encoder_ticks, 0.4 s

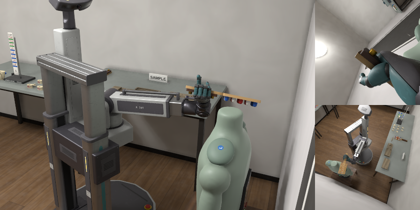R joints 65 94 46 -141 -85 -92, 156 -520 1201, -3 -3 100, -89 -45 -4, 0, tips 24 36 119, 20 31 73, 6 28 74, -5 30 66, -17 33 92. Torso joints 465. Base. Camera -989 -1329 1673, 67 62 -40, 69 -73 2
2791,3122,46,446,1086,1006,0,24,36,119,20,31,73,6,28,74,-5,30,66,-17,33,92,465,0,0,2048

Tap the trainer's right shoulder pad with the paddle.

2782,3115,44,483,1074,969,0,24,37,119,20,31,73,5,28,74,-5,30,63,-16,33,92,465,0,0,2048
